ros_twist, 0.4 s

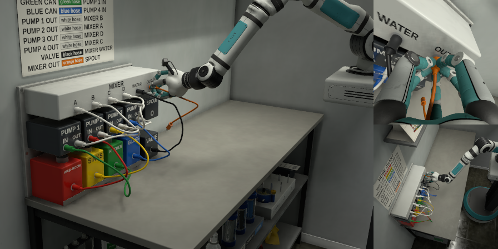R 755 314 297, 95 -11 -30, -21 -93 -31, 11, tips 0 -13 143, 13 -3 142, 7 11 143, -8 12 143, -13 -5 143. Base. Camera -109 1666 641, 45 -84 -29, -88 -48 3

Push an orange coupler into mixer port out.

twist: {linear: {x: 0.016, y: -0.001, z: 0.002}, angular: {x: 0.00, y: 0.00, z: 0.00}}
gripper: {position: 0.009}
thumb: {thumb_x: 0.000, thumb_y: 0.000, thumb_z: 0.000}
index: {index_x: 0.000, index_y: 0.000, index_z: 0.000}
middle: {middle_x: 0.000, middle_y: 0.000, middle_z: 0.000}
ring: {ring_x: 0.000, ring_y: 0.000, ring_z: 0.000}
little: {little_x: 0.000, little_y: 0.000, little_z: 0.000}
cmd_vel: {linear: {x: 0.000, y: 0.000}, angular: {z: 0.000}}
